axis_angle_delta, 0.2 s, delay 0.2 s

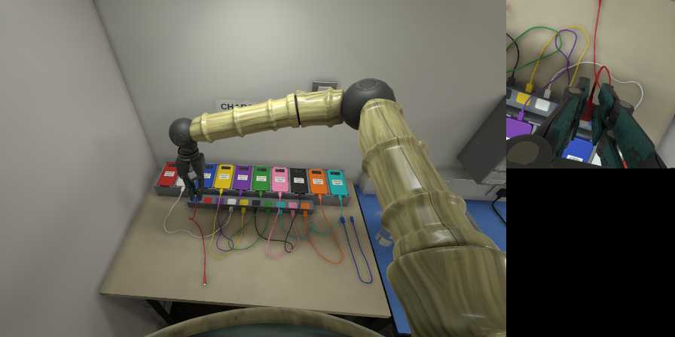R 702 69 1025, -13 2 -99, 21 98 -1, 14. Base. Camera 131 -16 1678, 70 -14 -70, -19 -98 0

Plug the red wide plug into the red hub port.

position: 3.4 0.2 -9.8; rotation: 0.12 -0.22 -0.97 3.1; gripper: 0.0
